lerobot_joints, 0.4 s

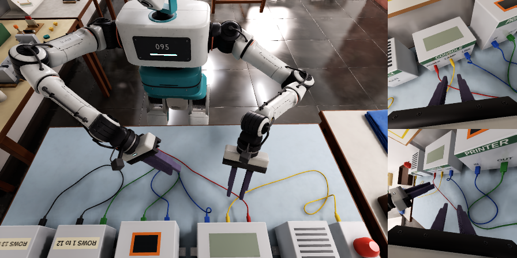R joints 106 22 -113 87 129 -38 45, 520 67 923, 9 65 -76, 4 -76 -65, 29. L joints 63 57 -60 106 62 -75 33, 573 279 877, 50 -9 -86, -19 -98 0, 30. Torso joints 298. Base. Camera 781 160 1544, -57 -5 -82, -7 100 -1
{"right_j1.pos": 105.5, "right_j2.pos": 22.3, "right_j3.pos": -112.8, "right_j4.pos": 87.1, "right_j5.pos": 129.5, "right_j6.pos": -38.5, "right_j7.pos": 45.4, "right_grip.pos": 23, "left_j1.pos": 63.2, "left_j2.pos": 57.3, "left_j3.pos": -59.8, "left_j4.pos": 105.6, "left_j5.pos": 61.6, "left_j6.pos": -74.8, "left_j7.pos": 33.1, "left_grip.pos": 24, "t1.pos": 298.3, "forward.pos": 0.0, "left.pos": 0.0, "turn_left.pos": 0.0}

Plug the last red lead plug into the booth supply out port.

{"right_j1.pos": 115.4, "right_j2.pos": 32.3, "right_j3.pos": -122.6, "right_j4.pos": 97.2, "right_j5.pos": 120.7, "right_j6.pos": -39.7, "right_j7.pos": 46.6, "right_grip.pos": 23, "left_j1.pos": 62.2, "left_j2.pos": 57.0, "left_j3.pos": -60.4, "left_j4.pos": 114.3, "left_j5.pos": 74.1, "left_j6.pos": -71.4, "left_j7.pos": 8.7, "left_grip.pos": 24, "t1.pos": 298.2, "forward.pos": 0.0, "left.pos": 0.0, "turn_left.pos": 0.0}
